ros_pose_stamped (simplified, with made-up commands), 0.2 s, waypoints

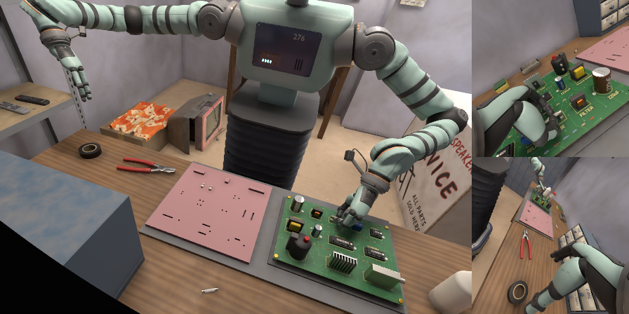R 400 -500 202, -1 0 -100, 51 86 0, 81, tips 13 -10 103, 18 89 104, 3 90 105. L 422 261 38, 0 -32 -95, -100 1 0, 0, tips 15 -31 90, 16 -45 92, 6 -37 56. Camera 888 86 525, -76 -18 -62, -32 94 11
right_pose: {position: {x: 0.3995, y: -0.4996, z: 0.2016}, orientation: {x: -0.262, y: -0.965, z: 0.001, w: 0.003}}
right_gripper: {position: 0.0806}
right_thumb: {thumb_x: 0.0126, thumb_y: -0.0104, thumb_z: 0.1033}
right_index: {index_x: 0.0178, index_y: 0.0890, index_z: 0.1043}
right_middle: {middle_x: 0.0034, middle_y: 0.0896, middle_z: 0.1053}
left_pose: {position: {x: 0.4221, y: 0.2606, z: 0.0378}, orientation: {x: 0.694, y: -0.701, z: 0.115, w: 0.115}}
left_gripper: {position: 0.0000}
left_thumb: {thumb_x: 0.0148, thumb_y: -0.0312, thumb_z: 0.0904}
left_index: {index_x: 0.0156, index_y: -0.0453, index_z: 0.0918}
left_middle: {middle_x: 0.0055, middle_y: -0.0372, middle_z: 0.0561}

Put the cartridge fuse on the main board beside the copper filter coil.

right_pose: {position: {x: 0.3994, y: -0.4997, z: 0.2016}, orientation: {x: -0.262, y: -0.965, z: 0.001, w: 0.003}}
right_thumb: {thumb_x: 0.0126, thumb_y: -0.0103, thumb_z: 0.1033}
left_pose: {position: {x: 0.4218, y: 0.2604, z: 0.0354}, orientation: {x: 0.694, y: -0.701, z: 0.115, w: 0.115}}
left_thumb: {thumb_x: 0.0156, thumb_y: -0.0332, thumb_z: 0.0893}
left_index: {index_x: 0.0161, index_y: -0.0432, index_z: 0.0905}
left_middle: {middle_x: 0.0055, middle_y: -0.0373, middle_z: 0.0563}
